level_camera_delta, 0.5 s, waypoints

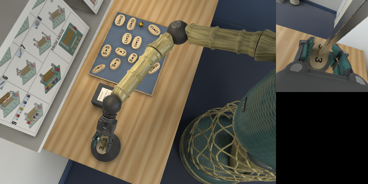R -174 1234 155, -25 70 -67, -94 0 34, 57. Base. Camera 1369, 0 95 32, 100 0 0

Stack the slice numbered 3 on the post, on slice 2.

R499516500501500500492 B500500500
